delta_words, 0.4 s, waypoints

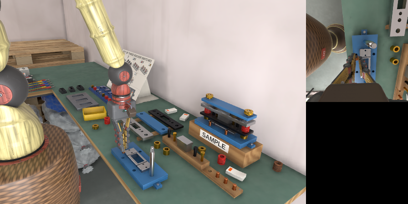R -103 488 750, 1 100 0, 83 0 55, 9. Base. Camera 570, 1 38 92, 100 -2 0

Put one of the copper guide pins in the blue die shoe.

R left 4 down 15 tipaway 0 close 9 B500500500
